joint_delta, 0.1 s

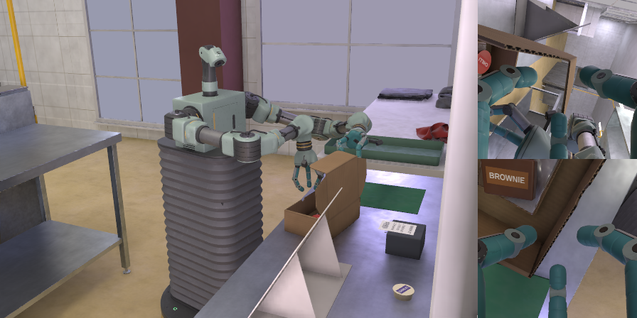R joints 86 7 -86 95 -140 114 49, 488 43 118, 14 0 -99, -99 0 -14, 43, tips 0 -30 146, 25 15 147, -25 15 147. L joints 58 43 -41 85 -81 64 -28, 620 139 253, 33 -91 -24, 68 5 74, 51, tips 0 32 146, 25 -15 147, -34 -18 145. Torso joints 334. Base. Camera 1459 -1512 846, -61 72 -32, 77 64 -3

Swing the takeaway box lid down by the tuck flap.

R502551512566501493503502t500500500i501501501m499501500 L487539506498509526435501t500499501i501500500m502496501 B500500500
